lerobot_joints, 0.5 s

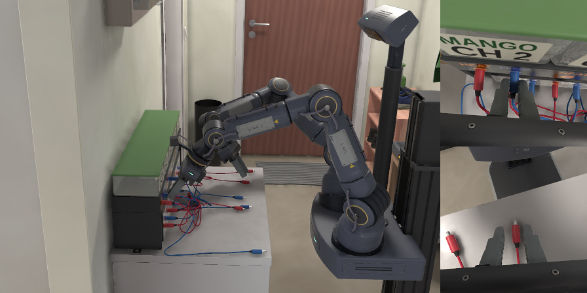R joints 27 48 51 82 -30 102 -132, 412 -181 44, -56 13 -82, 23 97 0, 25. L joints -37 34 -45 81 7 40 -6, 632 211 142, 55 0 -83, -1 -100 0, 11. Torso joints 346. Base. Camera 471 1699 858, 1 -93 -36, -100 -2 1
{"right_j1.pos": 26.5, "right_j2.pos": 48.2, "right_j3.pos": 50.6, "right_j4.pos": 82.5, "right_j5.pos": -30.3, "right_j6.pos": 102.3, "right_j7.pos": -132.1, "right_grip.pos": 22, "left_j1.pos": -37.0, "left_j2.pos": 33.9, "left_j3.pos": -45.5, "left_j4.pos": 80.7, "left_j5.pos": 6.9, "left_j6.pos": 39.6, "left_j7.pos": -6.3, "left_grip.pos": 10, "t1.pos": 346.2, "forward.pos": 0.0, "left.pos": 0.0, "turn_left.pos": 0.0}

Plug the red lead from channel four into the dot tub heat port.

{"right_j1.pos": 27.0, "right_j2.pos": 50.4, "right_j3.pos": 49.3, "right_j4.pos": 84.4, "right_j5.pos": -32.0, "right_j6.pos": 98.7, "right_j7.pos": -132.1, "right_grip.pos": 22, "left_j1.pos": -38.1, "left_j2.pos": 32.9, "left_j3.pos": -45.9, "left_j4.pos": 82.8, "left_j5.pos": 6.4, "left_j6.pos": 37.2, "left_j7.pos": -6.1, "left_grip.pos": 0, "t1.pos": 346.2, "forward.pos": 0.6, "left.pos": 0.0, "turn_left.pos": 0.0}
